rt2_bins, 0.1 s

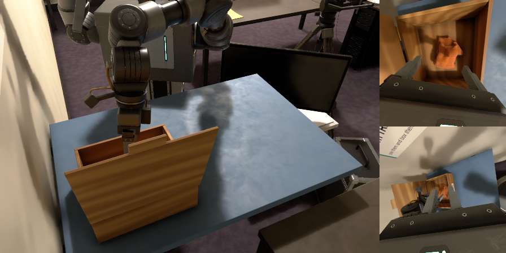R 480 -62 362, 58 -11 -81, -76 -45 -48, 26. L 655 87 139, 22 -6 -97, -96 -21 -20, 100. Base. Camera 1138 285 652, -75 -9 -66, -12 99 0

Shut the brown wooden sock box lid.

0 128 128 128 128 128 128 194 134 135 148 124 115 131 46 128 128 128
